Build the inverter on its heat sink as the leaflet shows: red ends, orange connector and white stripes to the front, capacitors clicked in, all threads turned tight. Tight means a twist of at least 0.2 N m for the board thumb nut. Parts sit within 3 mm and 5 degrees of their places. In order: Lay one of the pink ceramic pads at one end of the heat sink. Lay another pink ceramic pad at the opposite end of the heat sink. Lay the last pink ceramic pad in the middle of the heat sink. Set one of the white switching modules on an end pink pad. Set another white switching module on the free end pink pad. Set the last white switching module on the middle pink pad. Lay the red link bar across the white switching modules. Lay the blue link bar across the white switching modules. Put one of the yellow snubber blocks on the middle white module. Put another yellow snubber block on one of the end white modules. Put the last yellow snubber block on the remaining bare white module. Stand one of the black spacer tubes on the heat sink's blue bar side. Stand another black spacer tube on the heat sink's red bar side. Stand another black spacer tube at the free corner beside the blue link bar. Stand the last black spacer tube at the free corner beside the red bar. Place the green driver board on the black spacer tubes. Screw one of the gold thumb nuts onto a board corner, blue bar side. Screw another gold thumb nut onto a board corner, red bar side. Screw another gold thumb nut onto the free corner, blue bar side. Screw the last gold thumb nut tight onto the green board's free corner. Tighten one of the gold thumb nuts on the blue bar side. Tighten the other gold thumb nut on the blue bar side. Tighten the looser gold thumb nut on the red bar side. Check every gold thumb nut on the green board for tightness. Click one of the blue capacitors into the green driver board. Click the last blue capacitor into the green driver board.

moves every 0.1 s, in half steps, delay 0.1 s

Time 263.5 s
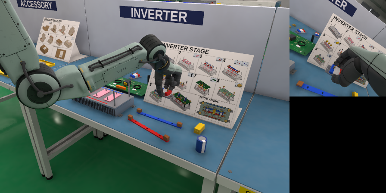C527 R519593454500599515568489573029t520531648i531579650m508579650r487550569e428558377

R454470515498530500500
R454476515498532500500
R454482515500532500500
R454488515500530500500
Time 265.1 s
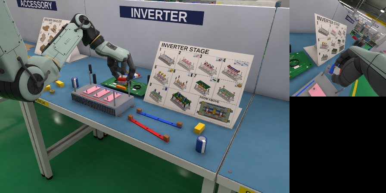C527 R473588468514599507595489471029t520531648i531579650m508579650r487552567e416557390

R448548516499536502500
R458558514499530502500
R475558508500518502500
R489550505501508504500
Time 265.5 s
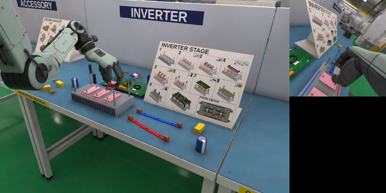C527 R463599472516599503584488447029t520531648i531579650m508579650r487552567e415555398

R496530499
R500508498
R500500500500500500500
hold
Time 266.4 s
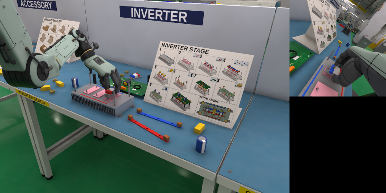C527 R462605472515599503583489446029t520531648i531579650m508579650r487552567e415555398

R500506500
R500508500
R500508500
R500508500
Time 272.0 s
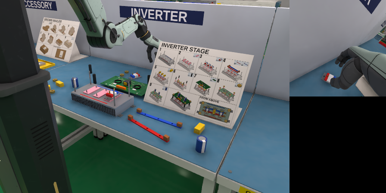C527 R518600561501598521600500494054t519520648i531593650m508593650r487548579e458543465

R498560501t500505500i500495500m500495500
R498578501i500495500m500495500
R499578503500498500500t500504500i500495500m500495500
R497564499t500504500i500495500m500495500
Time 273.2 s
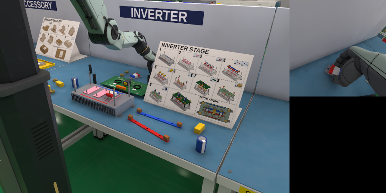C527 R517621561501598521600500494030t520530649i530580650m508579650r487548579e459541469

hold
R500496500t501515497i499491498m499492498r500500497
R500476500r500500497
R499454498500498500500r500500497
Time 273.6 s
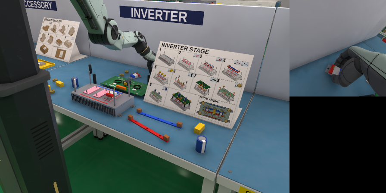C527 R517620561501598521600500494029t520530649i531579650m508579650r487548574e459542468

R492438493500492500500i499492498r500501497
R484432485500486500500m500493497r500501497
R474436477500476500500
R466446470500468500500r500501497
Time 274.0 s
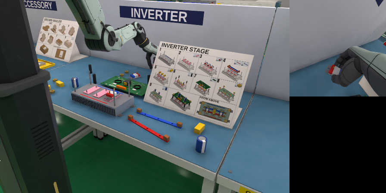C527 R514606558499598521600500506029t520530649i530579650m508578650r487549570e456548459

R460456463500462500500
R454466460500456500500
R451478457500454500500t501516496r500502499
R451486457500452500500
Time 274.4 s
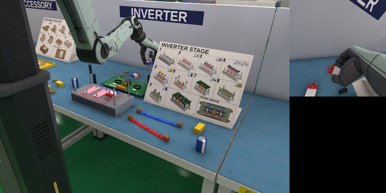C527 R504598549493598519593499537029t520530649i530579650m508578650r487551568e451555443

R451492457501452502500
R451494457501452502500
R451498457501452502500
R451500457499452503500
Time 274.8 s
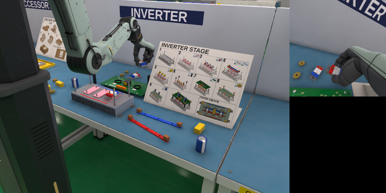C527 R492596540486598516574499568029t520530649i530579650m508579650r487552567e447558430

R450500455498454501500
R448500456500454500500
R448502456501452502500
R448500456499450503500
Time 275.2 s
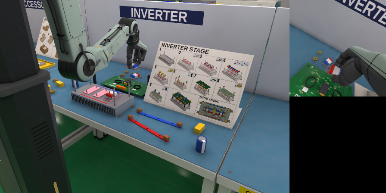C527 R481596530482598510545499589029t520530649i530579650m508579650r487552567e443560420

R445500455499448503500
R442502452499446503500
R438502448499442503500
R434500445499438503500
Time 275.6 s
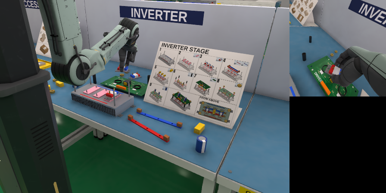C527 R468596518480598501505500600029t520531649i530579650m508579650r487552567e440560414

R428500441499434503500
R424502439498432501500
R421506436498430501500
R421508436497428504500
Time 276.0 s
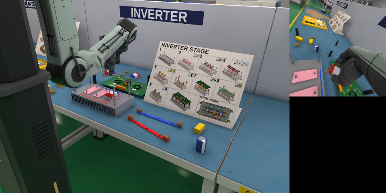C527 R451597504483598491455500589029t520530649i530579650m508579650r487552567e438560411

R424512439497430504500
R431520444498436501500
R448532456498454501500
R467540472497472504500
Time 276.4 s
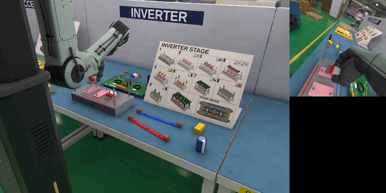C527 R437601492489598484420500560029t520531649i530579650m508579650r487552567e438560409

R482528486497486504500
R494510496498494501500
hold
hold
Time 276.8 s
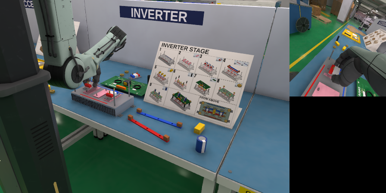C527 R435605490489598482416500554029t520531649i530579650m508579650r487552567e438560409

hold
R501500502
R501500506
R500502504498500501500
R499506503
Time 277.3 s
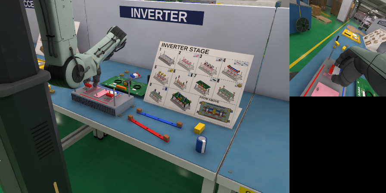C527 R435605491489598482416500554029t520531649i530579650m508579650r487552567e438560410

R500508500
R499508498
R499510498
R500510500
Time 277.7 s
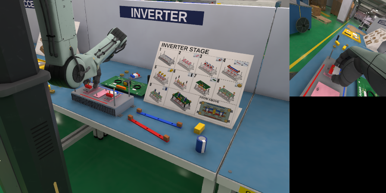C527 R435607491489598482416500554029t520531649i530579650m508579650r487552567e438560410

R500508500
R500508500
hold
hold
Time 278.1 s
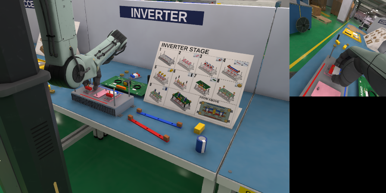C527 R435609491489598482416500554029t520531649i530579650m508579650r487552567e438560409

hold
R500502500t500509498i500496499m500496499
Rt500502500i500499500m500499500
Rt500499500i500501500m500501500
hold
Ri500501500m500501500
Rt500499500i500501500m500501500
R500496500i500502500m500502500
R500474500t500495500i500505500m500505500r500499501
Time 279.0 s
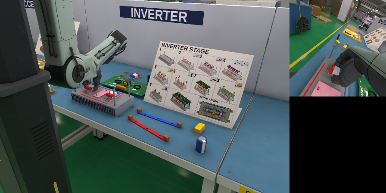C527 R435609491489598482416500554034t519528649i531581650m508581650r487552567e438560409

R501446502t500493500i500509500m500509500r500498506
R502422514502500499500t500492500i500510500m500510500r500497508
R505412533504502498500t500496500r500498508
R509426565505506496500t500498500r500499506
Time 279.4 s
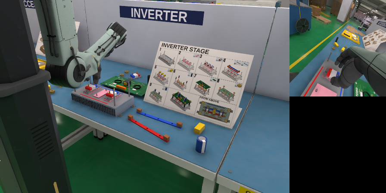C527 R435596493489598483416500554051t519521649i531591650m508591650r487549574e440560414

R512448592506508495500
R515470606507510497500r500500502
R516484612509510496500
R514494613510510493500r500500501
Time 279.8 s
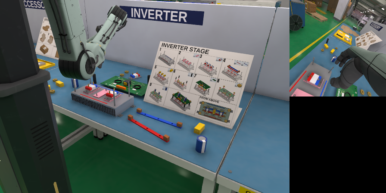C527 R438586514492599488420500560054t519520649i531593650m508593650r487549579e445558431

R514502613510510493500
R515512610510510493500
R516524608512510492500
R512540592510508493500
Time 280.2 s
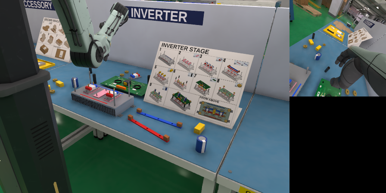C527 R441587539496600495424501566054t519520649i531593650m508593650r487549580e449553448

R509552571509506496500
R506556541507504497500
R504550518
R500530504504502498500
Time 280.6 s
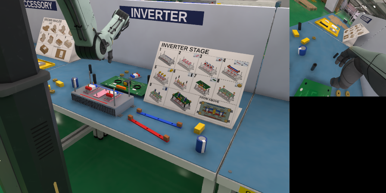C527 R443598553499600499427500568054t519520649i531593650m508593650r487549580e449551453

hold
hold
hold
B501500499
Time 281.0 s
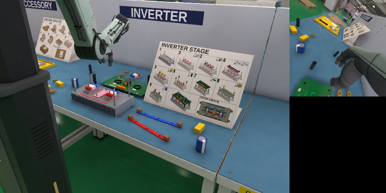C527 R443600553500600500428500569054t519520649i531593650m508593650r487549580e449551453

B504500491
B511500477
R504502500 B519499463
R508502503 B524499455
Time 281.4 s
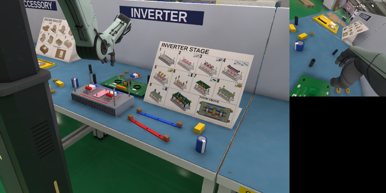C527 R452600554500600500431500572054t519520649i531593650m508593650r487549580e455552455

B524499453
B522499457
B518499466
B510500481
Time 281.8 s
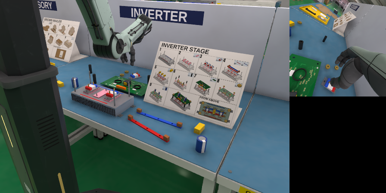C527 R481601558499600500442500581054t519520649i531593650m508593650r487549580e469551459

hold
R494500499
hold
hold
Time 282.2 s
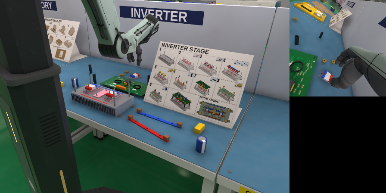C527 R484600558500600500443500582054t519520649i531593650m508593650r487549580e470552459

hold
R504530502t500502500i500498500m500498500
R503558500t500505500i500495500m500495500
R502574499t500505500i500495500m500495500
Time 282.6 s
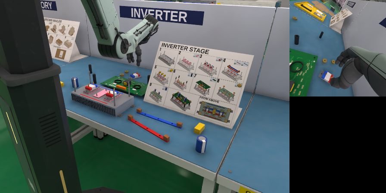C527 R485605558500600500443500582052t519520649i531592650m508591650r487549580e470552459

R503578500t500505500i500494500m500495500
R503564500t500505500i500494500m500495500
R502544499t500504500i500494500m500495500
R499522498t500505500i500494500m500495500
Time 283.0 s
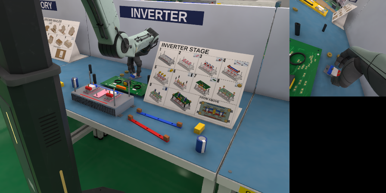C527 R485620558499600500443500582038t519527649i531584650m508584650r487549580e470551460

Rt500505500i500494500m500495500
R500498500t500505500i500500499m500495500
Rt500502499i500498499m500499499
Rt501507498i499495499m500497499r500500499
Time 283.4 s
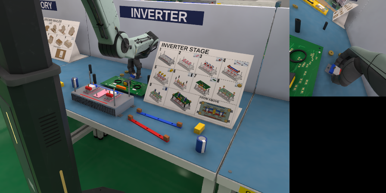C527 R485622558500600500443500582031t519530649i531580650m508580650r487549580e470551460

Rt501513497i499492499m500495498r500500496
Rt501517496i499491498m500493497
Rr500500496
R500496500m499493497r500500497
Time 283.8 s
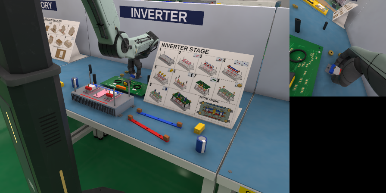C527 R485622558500600500443500582029t519531649i531579650m509580650r487549576e470551459

R502478499500504500500m499493498r500500497
R505456496500512500500t502516496r500501497
R511442492500522500500
R516434488500534500500r500501497
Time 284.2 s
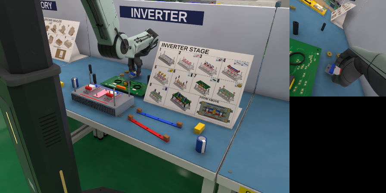C527 R486615558500600500449500586029t519531649i531579650m508580650r487549572e469553456

R518432484500540500500
R521434484500542500500r500501497
R522436486499542498500
R521436484499542498500
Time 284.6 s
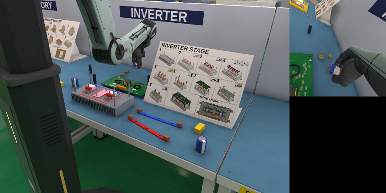C527 R490600555500600501477499597029t519531649i531579650m508580650r487550569e465556448

R519438485500540500500i499491498r500501499
R516444488498536501500
R514456492497528500500
R511468494499520498500
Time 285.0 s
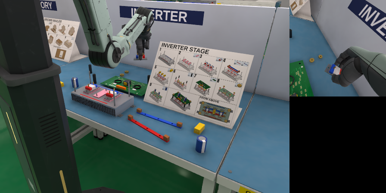C527 R494587551500600501506499600029t519531649i531579650m508580650r487552567e463556446

R506482495500512500500
hold
hold
hold
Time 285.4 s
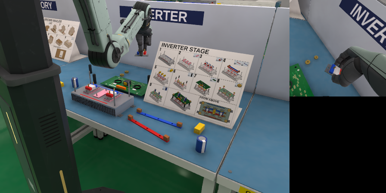C527 R495584551500600500514500599029t519531649i531579650m508580650r487552567e463556446

hold
B495500502
B486500505
B477500510
R495494496 B468500514
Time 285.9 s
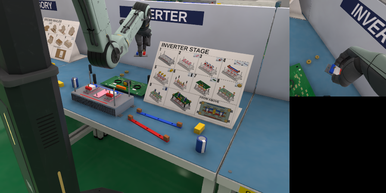C527 R492585549499600500513500599029t519531649i531579650m508580650r487552567e459556443

B460499517
B454499520
B449499521
R499498498 B444499521
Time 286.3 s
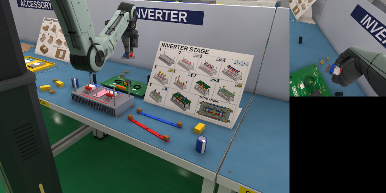C527 R471584538500600500508500600029t519531649i531579650m508580650r487552567e443556429

B441499522
B441499523
B442498523
B443498522
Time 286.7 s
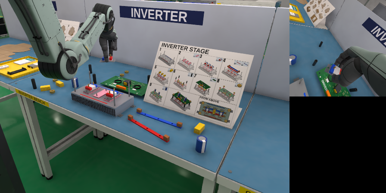C527 R444584521500600500501500600029t519531649i531579650m508580650r487552567e423556411

B446499519
B452499517
B459499516
B466499513
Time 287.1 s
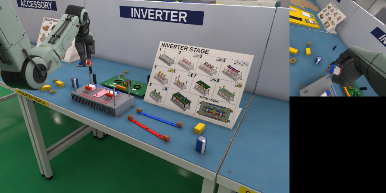C527 R421584504500600500494500600029t519531649i531579650m508580650r487552567e408556394

B473499509
B483500505
R503500501 B493500501
hold
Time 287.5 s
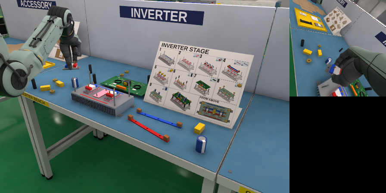C527 R412584496500600500492500600029t519531649i531579650m508580650r487552567e403556387

hold
hold
hold
hold
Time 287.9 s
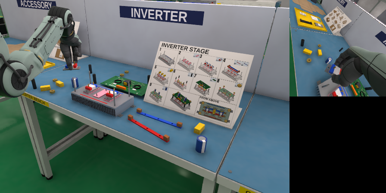C527 R412585497500600500492500600029t519531649i531579650m508580650r487552567e403556388

hold
hold
R508502498500514500500
R516506492500528500500
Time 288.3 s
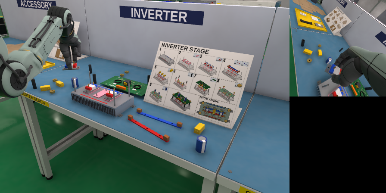C527 R412584497500600500493500600029t519531649i531579650m508580650r487552567e403557387

R521508488500538500500
R525508488500548500500
R530510488500552500500
R532512488499552498500
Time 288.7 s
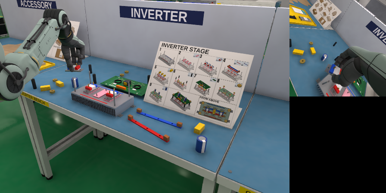C527 R418586494499600500525500597029t519531649i531579650m508580650r487552567e401557383

R529512487499554498500
R529510487499554498500
R531510486499554498500
R532512488499556498500
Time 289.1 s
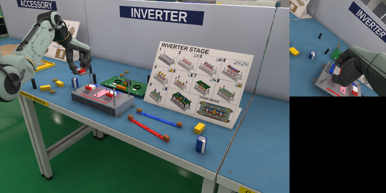C527 R424589491500600500562500578029t519531649i531579650m508580650r487552567e400558383

R534514487500558500500t503516496
R534512487500560500500
R535512486499562498500
R535512486499564498500
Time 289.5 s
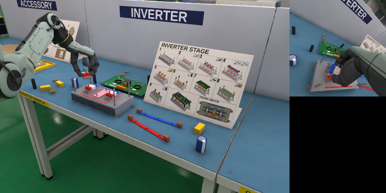C527 R432592488499600501590500543029t520531649i531579650m508579650r487552567e400556389

R537514485497566499500
R537516485498566501500
R537518485498566501500
R537520485497566499500
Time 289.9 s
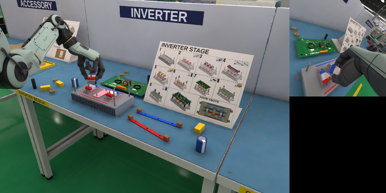C527 R440596485500600501600500494029t520531649i531579650m508579650r487552567e402553399

R534522487499560498500
R530524488500552500500
R522530490500538500500
R515532493500524500500
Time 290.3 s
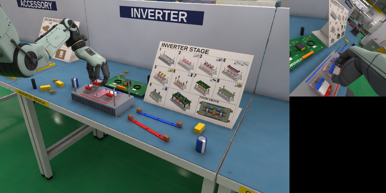C527 R447601482500600501588500452029t520531649i531579650m508579650r487552567e405548408

R506522495
R500504500500502500500
R498498501
hold
